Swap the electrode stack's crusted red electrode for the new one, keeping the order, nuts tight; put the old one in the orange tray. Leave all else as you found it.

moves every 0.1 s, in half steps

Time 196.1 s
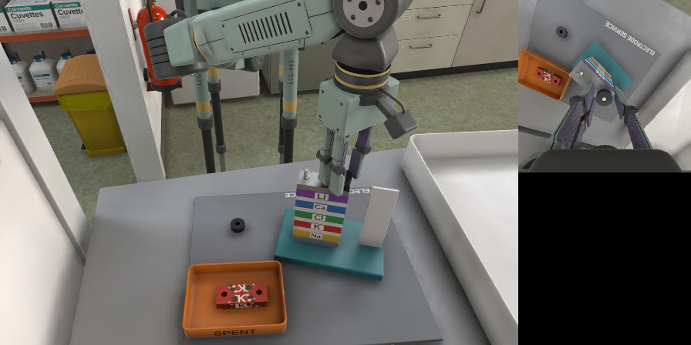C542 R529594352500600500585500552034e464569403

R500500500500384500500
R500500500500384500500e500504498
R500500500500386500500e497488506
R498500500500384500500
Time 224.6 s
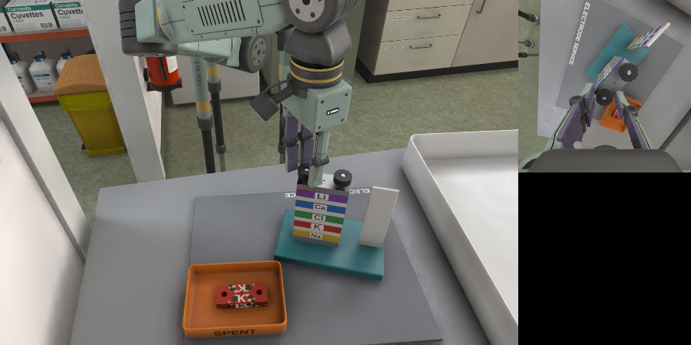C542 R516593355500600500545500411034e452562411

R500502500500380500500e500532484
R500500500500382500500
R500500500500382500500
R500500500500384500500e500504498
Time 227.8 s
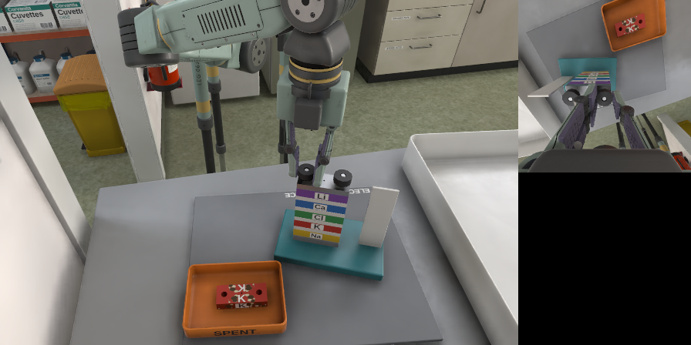C542 R516594355500600500407500536025e451566409

R500500500500618500500
R500500500500618500500
R500500500500620500500
R500500500500620500500
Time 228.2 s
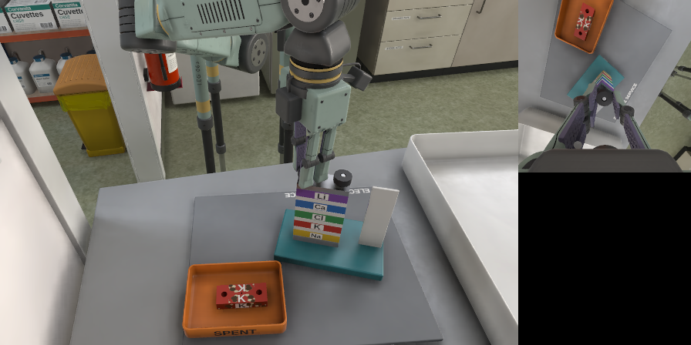C542 R516594356500600500465500594025e451561412

R500500500500620500500e501488506
R500500500500616500500
R500500500500618500500e500498500
R500500500500616500500e500500498
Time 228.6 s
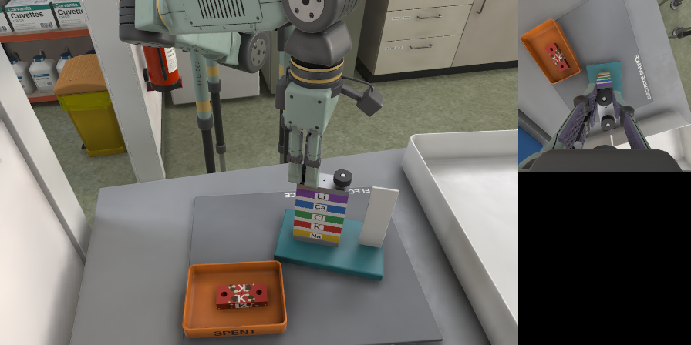C542 R516594356500600500546500589025e452559413

R500500500500618500500e500506496
R500500500500618500500e500502500
R500500500500618500500e502496502
R500500500500620498500e500500500
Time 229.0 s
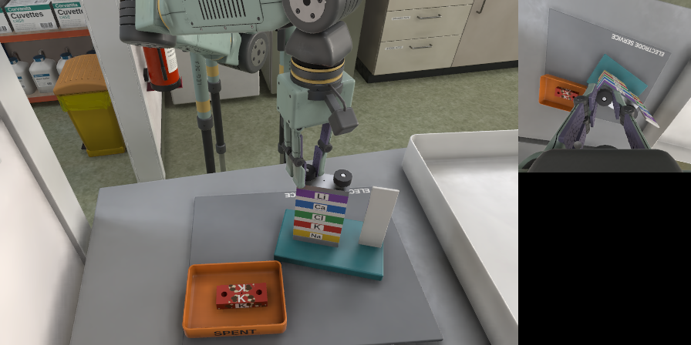C542 R516594355500600500597500525025e452559413

R500500500500618498500e500500500
R500500500500616500500e498504498
R500500500500618500500
R500500500500618498500e498502500
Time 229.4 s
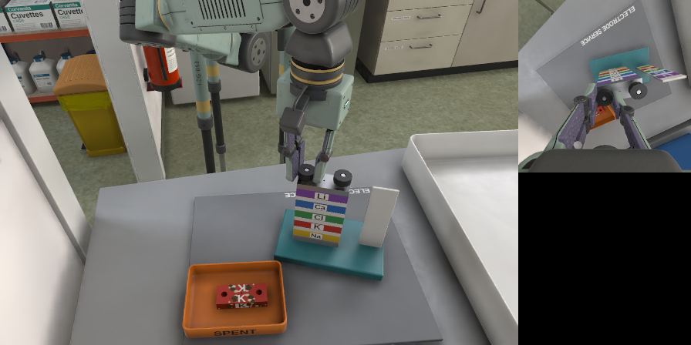C542 R516594355500600500584500446025e452558413

R500500500500618500500e500500502
R500500500500618500500e496510498
R500500500500620500500
R500500500500620500500e499488508
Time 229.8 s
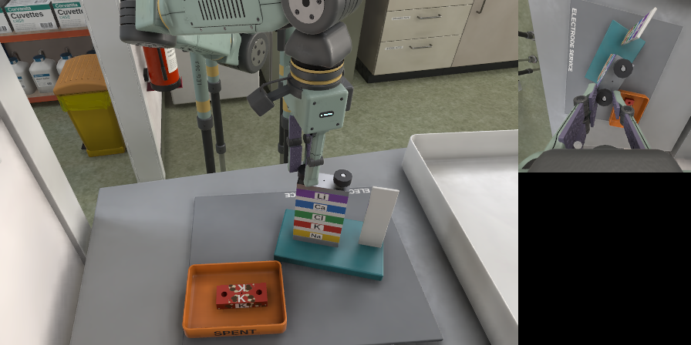C542 R516594355500600500516500401025e452559413

R500500500500618500500
R500500500500612500500
R500500500500570500500
R500500500500528500500
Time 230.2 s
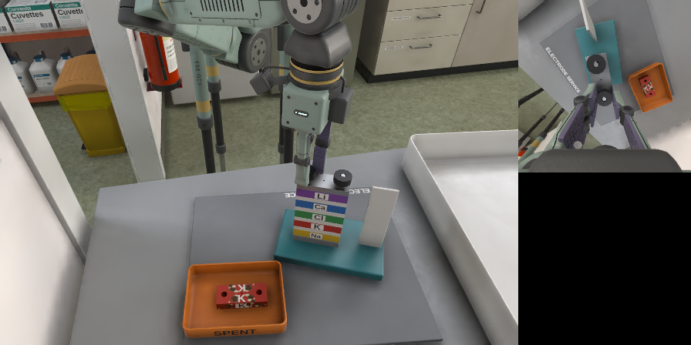C542 R516594355500600500455500411025e453554416

hold
hold
R500500500500498500510
R500500500500490500509
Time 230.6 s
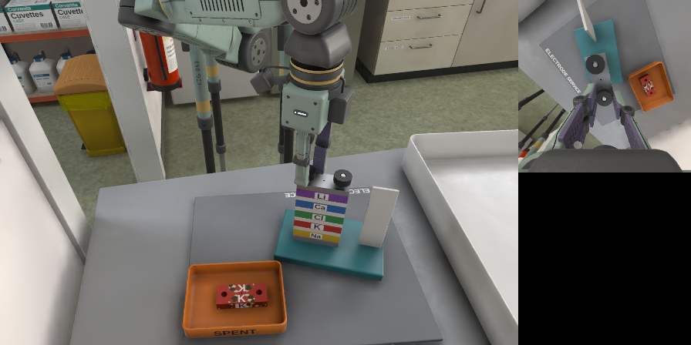C542 R516594355500600500455500411029e453554416

R500500500500454500500
R500500500500414500500
R500500500500390500500
R500500500500388500500
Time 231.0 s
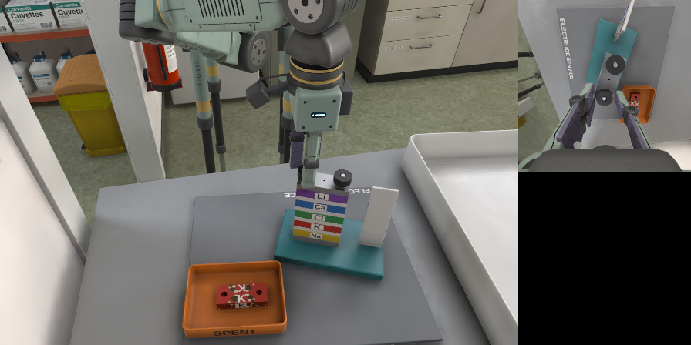C542 R516594355500600500513500401034e452557414

R500500500500390500500
R500500500500386500500
R502500500500386500500e498532484
R502502500500386500500
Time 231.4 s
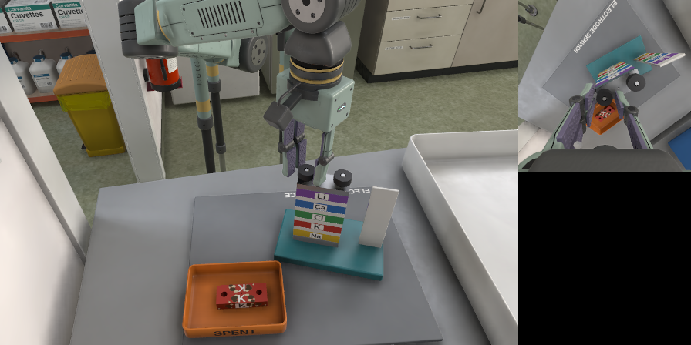C542 R516594355500600500574500433034e451563411

R500502500500388500500
R500500500500388500500
R500500502500386500500
R500500500500386500500e500504498
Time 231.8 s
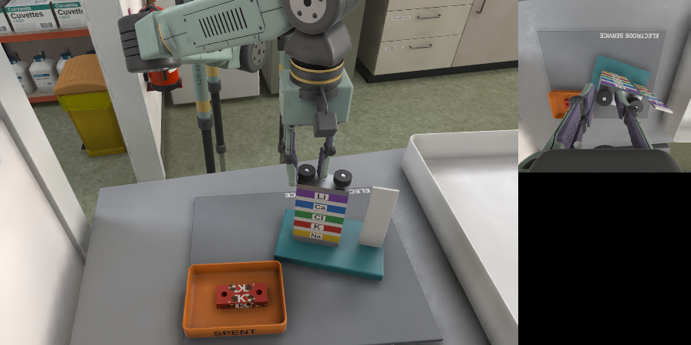C542 R516594356500600500599500516034e452568408

R500500500500386500500
R500500500500386500500
R500500500500388500500e500498502
R500500500500386500500
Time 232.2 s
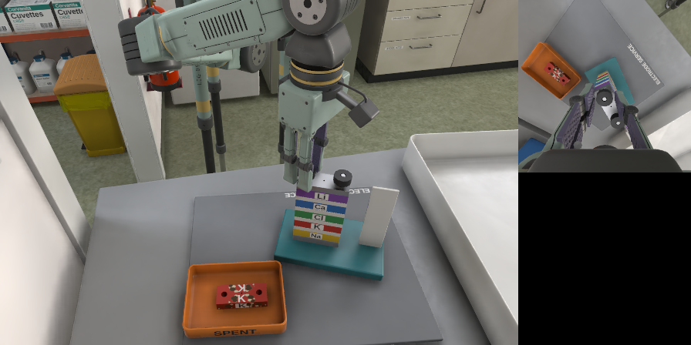C542 R516594355500600500557500582034e452569408

R500498502500386500500e500502500
R500502500500386500500e498496504
R500502500500388500500
R498498500500388500500e500500500
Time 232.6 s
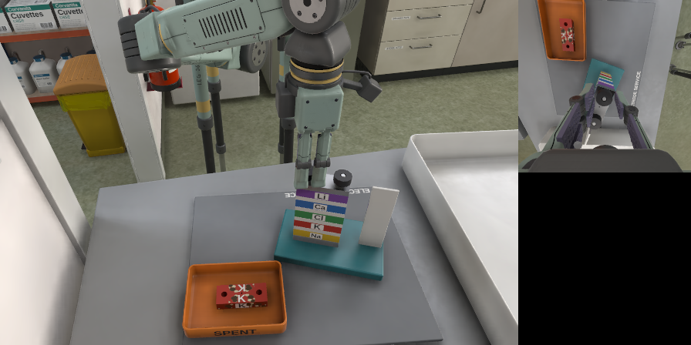C542 R516594356500600500481500598034e452568408

R500500500500388500500e500494502
R500500498500394500500
R500500500500430500500
R498500500500474500480
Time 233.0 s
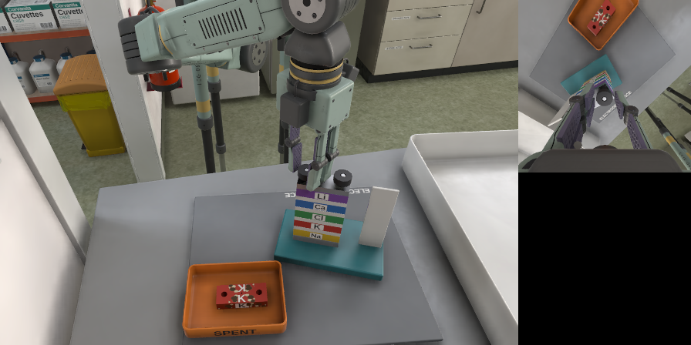C542 R516594355500600500428500570034e452569408

hold
R500500500500510500500
R502500500500546500500
R500500502500586500500
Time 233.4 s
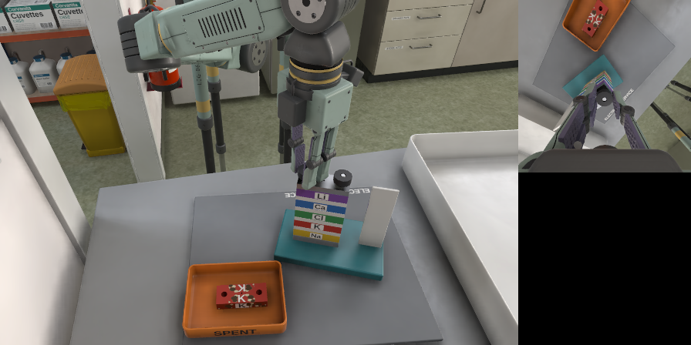C542 R516594355500600500444500583025e451568408

R500500500500608500500
R500500500500614500500
R502500500500616500500
R502500500500614500500
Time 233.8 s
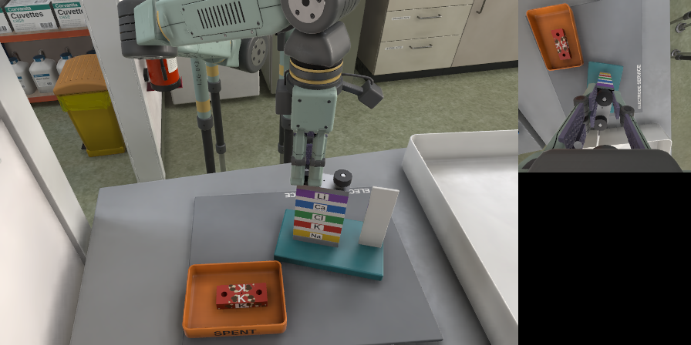C542 R516594356500600500521500598025e451563411

R502500500500614500500
R500500500500612500500
R500500500500614500500e501488506
R500500500500614500500e500498502
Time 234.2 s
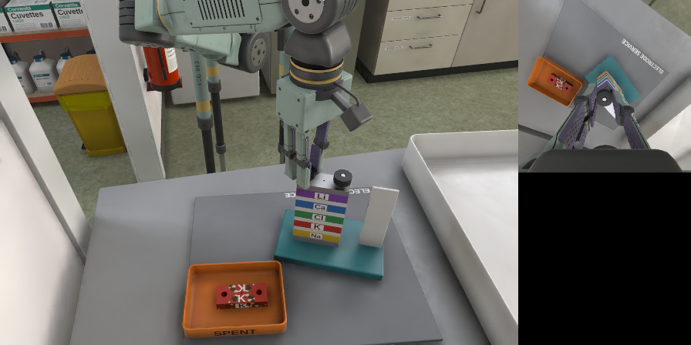C542 R516594356500600500585500553025e451559413

R500500498500612500500e500506496
R500500498500614500500
R500500498500612500500e500502498
R500500498500616500500
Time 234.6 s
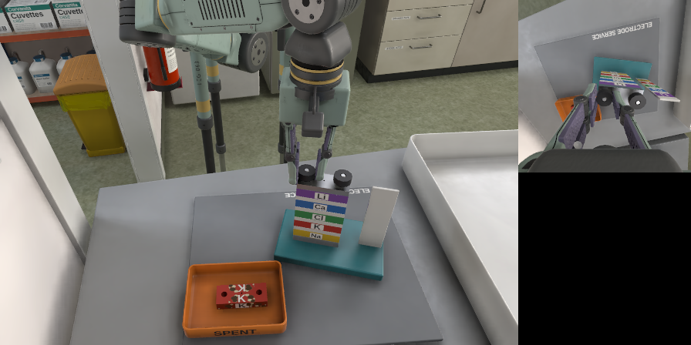C542 R516594356500600500597500476025e452559413

R500500498500614500500e500504498
R500500498500612500500e500504500
R500500500500614500500e500500502
R498500500500614500500e498500500
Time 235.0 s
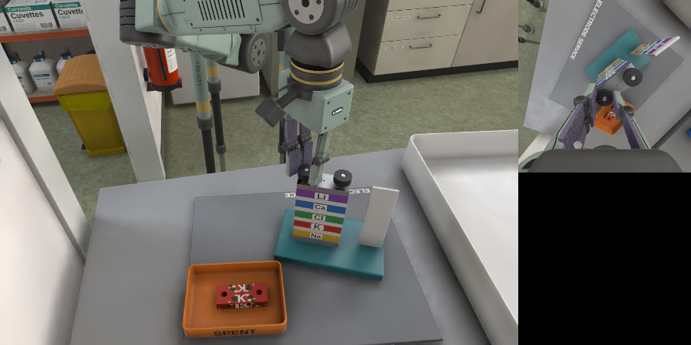C542 R516594355500600500551500414025e452559413

R498500500500616500500
R500500500500618500500
R500500500500618500500e504478513
R502500500500610500500e502498500
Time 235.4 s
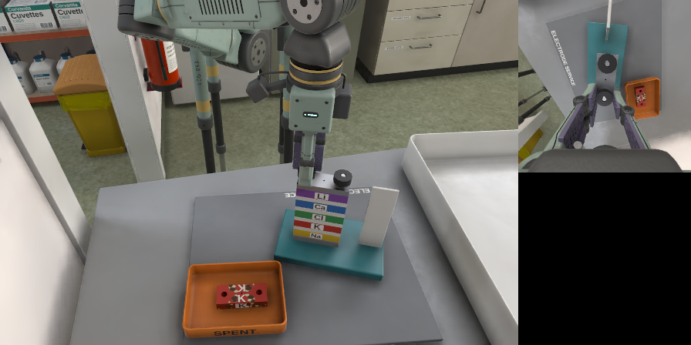C542 R516594355500600500474500403026e452556415

R500500500500570500500
R500500500500532500500
hold
hold
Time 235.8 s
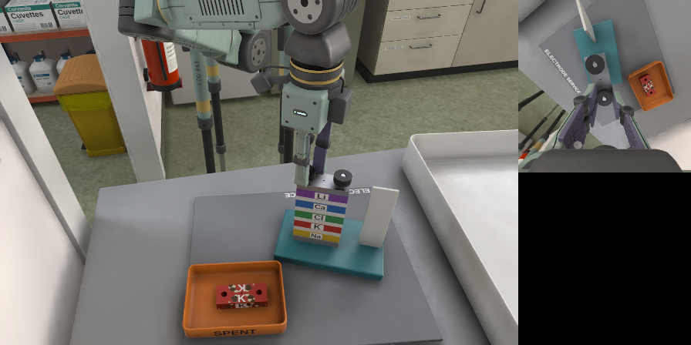C542 R516594355500600500454500411025e452556415

R500500500500502500510
R500500500500502500509
hold
hold
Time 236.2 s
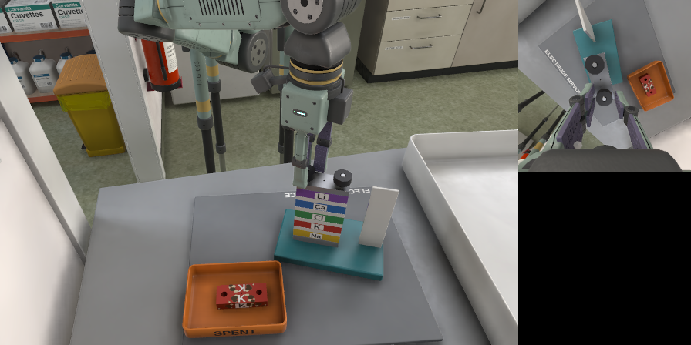C542 R516594355500600500453500412034e452556415

hold
hold
R500486500500484500500
R500472502500470500500
R495464505500464500500
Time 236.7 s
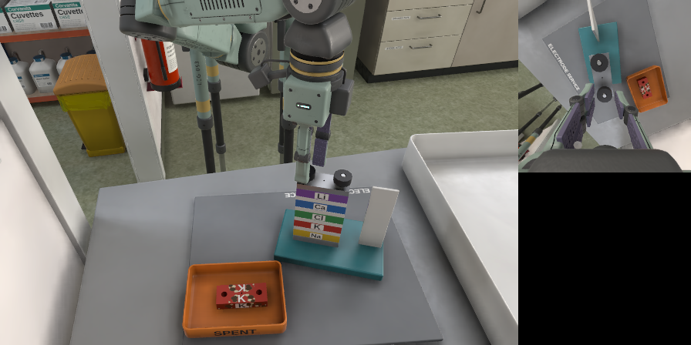C542 R516591355500600500462500407034e452556415

R487466510500462500540
R469476524500462500540
R453490538500462500540
R437496555500462500540e429512535
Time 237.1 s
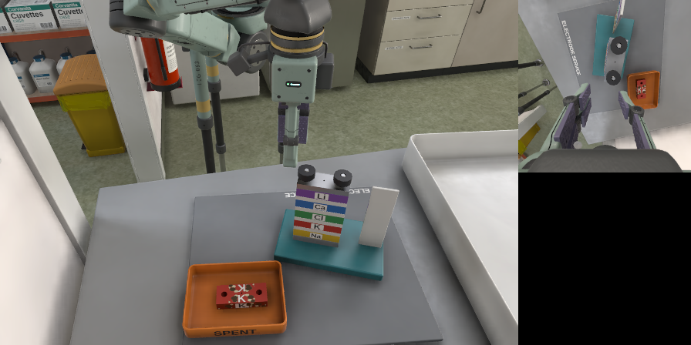C542 R508586362500600499492499400051e447555418

R428498562502464500540e422518543
R426500563502470500535e426518545
R430500560502476500500
R448500544502486500500
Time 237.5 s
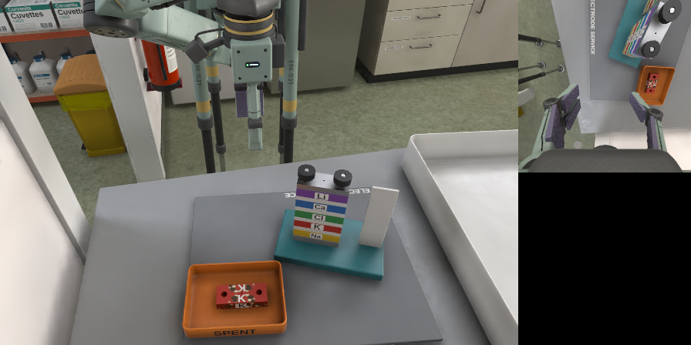C542 R494586374500600499512499401086e432559427

R464500530
R484500514
hold
hold
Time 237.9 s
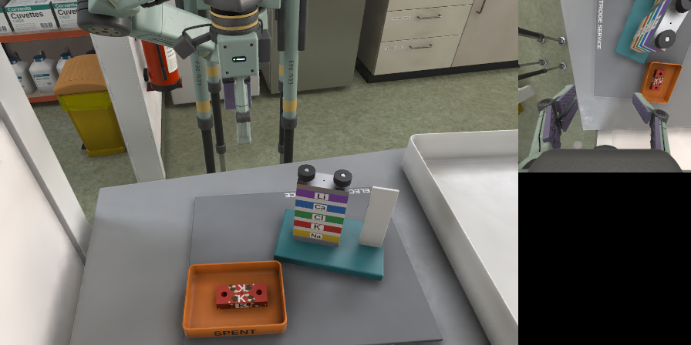C542 R491586377500600500513500401090e427560431

R500500500
hold
hold
hold
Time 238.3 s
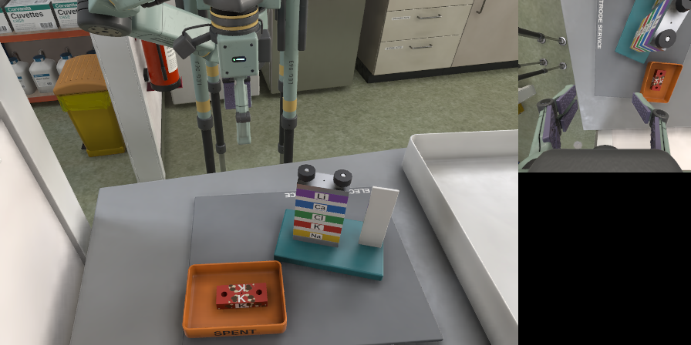C542 R491586377500600500513500401090e428560431

hold
hold
hold
hold
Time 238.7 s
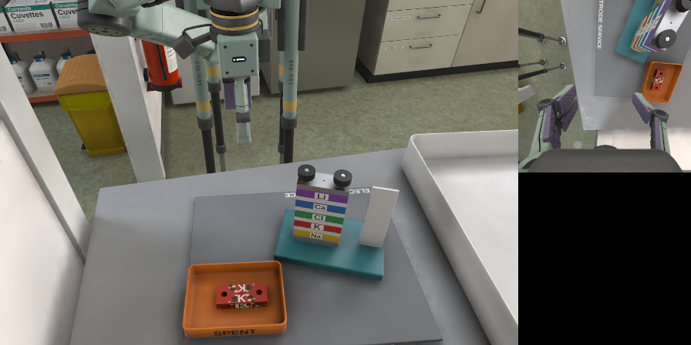C542 R491586377500600500513500401090e428560431

done
